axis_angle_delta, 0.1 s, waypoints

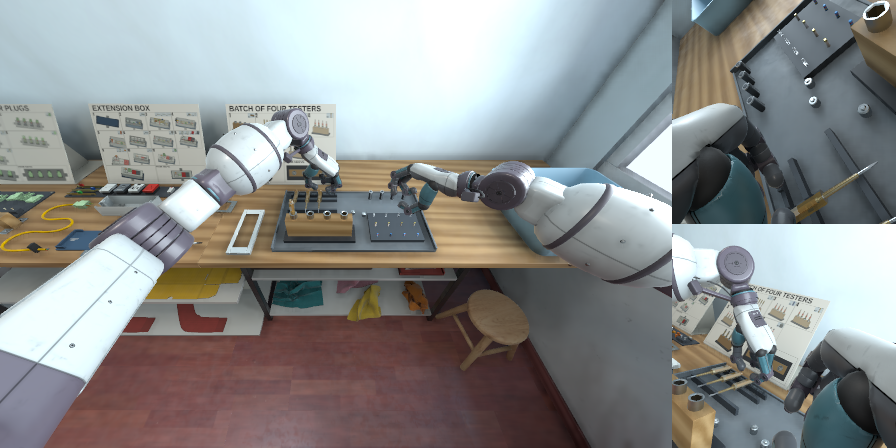R 728 -170 143, 14 52 -84, 84 39 38, 10, tips 24 37 133, 26 80 135, 8 54 93. L 900 54 55, 15 17 -97, -5 99 16, 11, tips 24 -36 133, 26 -81 135, 9 -54 93. Base. Head 0 45. Camera 232 0 545, 71 0 -71, 0 -100 0

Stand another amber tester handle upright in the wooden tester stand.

right position: 0.0 0.0 0.0; rotation: -0.46 0.27 -0.85 0.6; gripper: 1.0; thumb: 0.0 0.0 0.0; index: 0.0 0.0 0.0; middle: 0.0 0.0 -0.1
left position: 0.1 0.1 -0.3; rotation: -0.23 -0.96 -0.13 0.8; gripper: 1.1; thumb: 0.0 0.0 0.0; middle: 0.0 0.0 0.0
base: 0.0 0.0 0.0
head: -0.4 0.0
